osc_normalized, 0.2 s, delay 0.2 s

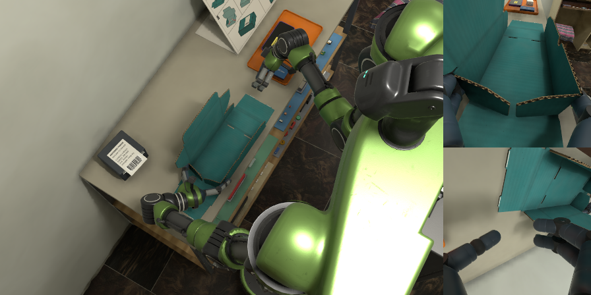R 464 -333 883, 24 61 -76, -36 78 51, 40, tips 0 -29 129, 12 28 131, -12 28 131. L 442 11 842, 7 -91 -41, -100 -7 -1, 126, tips 0 75 142, 12 -72 144, -12 -73 144. Base. Camera 83 360 2325, 23 -28 -93, -84 -54 -5

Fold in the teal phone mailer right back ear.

[-0.023, 0.178, 0.008, 0.123, -0.020, 0.301, 0.22, 0.000, -0.012, 0.009, 0.000, 0.008, 0.003, 0.000, 0.007, 0.003, -0.001, 0.000, -0.003, 0.000, 0.000, 0.000, -0.83, 0.000, 0.000, 0.000, 0.000, 0.000, 0.000, 0.000, 0.000, 0.000, 0.000, 0.000, 0.000]
